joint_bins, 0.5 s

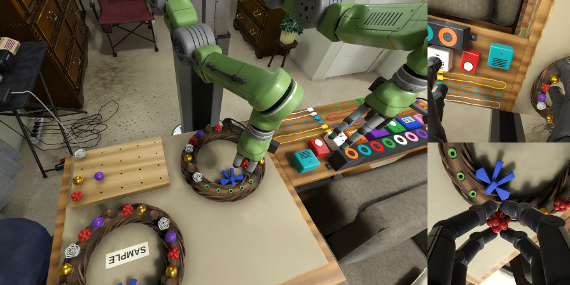R joints -15 31 20 56 128 136 10, 607 -60 151, -1 -1 -100, -69 73 0, 3, tips 19 -9 147, 18 10 146, -18 8 147, -18 -10 147. L joints 3 32 48 30 124 142 -138, 644 228 256, 0 0 -100, 19 -98 0, 126, tips 18 74 147, 18 -74 147, -18 -74 147, -18 74 147. Torso joints 807. Base. Camera 833 -258 627, -54 22 -81, 30 95 6

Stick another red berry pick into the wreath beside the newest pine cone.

120 153 105 109 146 100 154 0 128 128 128 128 128 128 128 128 128 128 128 128 128 128 129 128 128 128 128 255 128 128 128 128 128 128 128 128 128 128 128 128 128 128 128 128
